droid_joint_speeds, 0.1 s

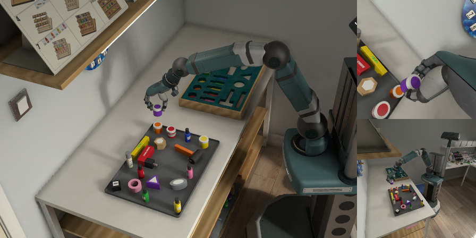R joints 14 22 89 32 1, 668 -132 152, 0 0 -100, 97 -24 0, 33, tips 15 21 124, 21 70 125, 4 70 125. Torso joints 470. Base. Camera 482 1290 1338, 5 -75 -66, -100 -2 -6

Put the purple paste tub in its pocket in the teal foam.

[0.39, -0.13, 0.18, 0.00, -0.03, 0.81, 0.000, 0.000, 0.000, 0.000, 0.000, 0.000, 0.000, 0.000, 0.000, 0.000, 0.000, 0.000, 0.00]
